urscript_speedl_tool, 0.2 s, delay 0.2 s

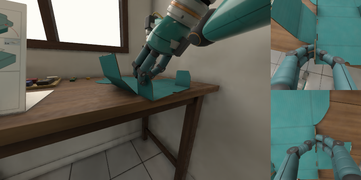R 79 24 585, -7 99 9, 80 0 60, 0, tips 0 -7 145, 12 7 146, -12 7 146. L 27 40 264, -36 79 50, 81 0 59, 0, tips 0 6 144, 12 -9 145, -12 -8 146. Base. Head -18 16. Camera 103, 0 28 96, 100 0 0

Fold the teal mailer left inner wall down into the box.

speedl(in_tool([-0.006, -0.008, 0.012, 0.00, 0.00, 0.00]), a=5) # right
rq_move(255) # right
set_thumb([0.000, 0.000, 0.000]) # right
set_index([0.000, 0.000, 0.000]) # right
set_middle([0.000, 0.000, 0.000]) # right
speedl(in_tool([-0.012, 0.006, 0.017, 0.02, -0.04, 0.02]), a=5) # left
rq_move(254) # left
set_thumb([0.000, 0.000, 0.000]) # left
set_index([0.000, 0.000, 0.000]) # left
set_middle([0.000, 0.000, 0.000]) # left
set_base([0.000, 0.000, 0.00])
set_head([0.00, 0.00])
